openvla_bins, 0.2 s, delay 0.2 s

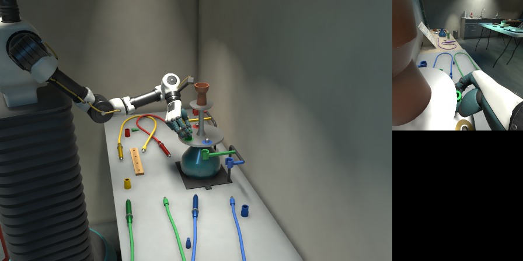R -31 8 1565, 51 84 20, -34 41 -85, 17, tips 15 29 124, 24 59 126, 6 63 125, -10 42 56, -22 42 51. Base. Camera 922, 1 -90 -44

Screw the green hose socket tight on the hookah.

128 128 127 127 82 106 71 128 125 127 128 131 128 128 131 128 128 128 128 128 128 128 128 128 128
